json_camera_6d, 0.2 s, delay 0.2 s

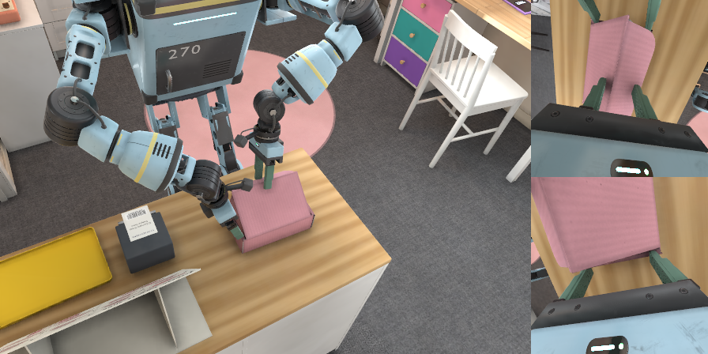R -94 113 1150, 22 51 83, 44 71 -56, 100. L -7 7 1166, -7 88 47, -44 -45 78, 47. Base. Camera 1034, 7 -64 -77
{"right": {"position": [-0.094, 0.113, 1.150], "rotation": [0.871, -0.486, 0.069, 0.438, 0.706, -0.556], "gripper": 0.100}, "left": {"position": [-0.007, 0.007, 1.166], "rotation": [-0.896, 0.151, -0.418, -0.439, -0.453, 0.776], "gripper": 0.047}, "base": [0.000, 0.000, 0.000]}

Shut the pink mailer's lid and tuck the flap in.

{"right": {"position": [-0.096, 0.118, 1.158], "rotation": [0.874, -0.480, 0.076, 0.438, 0.709, -0.553], "gripper": 0.100}, "left": {"position": [-0.004, 0.018, 1.167], "rotation": [-0.898, 0.147, -0.414, -0.435, -0.419, 0.797], "gripper": 0.046}, "base": [0.000, 0.000, 0.000]}
